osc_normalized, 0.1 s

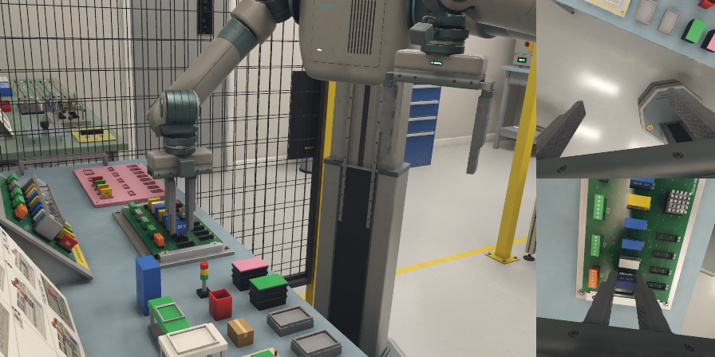R 564 -164 61, 0 0 -100, -86 51 0, 28. L 542 335 298, 0 0 -100, 0 -100 0, 128. Base. Camera 1381 531 514, -82 -48 -30, -52 86 4

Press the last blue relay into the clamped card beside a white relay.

[-0.001, 0.001, -0.026, 0.002, 0.007, 0.007, 1.00, 0.000, 0.000, 0.000, 0.000, 0.000, 0.000, -1.00, 0.000, 0.000, 0.000]
